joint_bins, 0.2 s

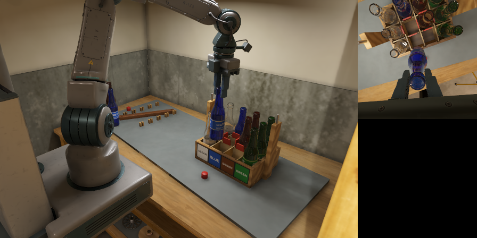R joints -36 23 -72 107 24 68 -25, 464 -156 1174, 0 1 -100, -33 -94 -1, 26. Torso joints 604. Base. Camera -243 -594 1477, 67 59 -44, 66 -75 0

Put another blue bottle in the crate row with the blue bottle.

155 150 148 96 142 141 127 38 128 128 128 128
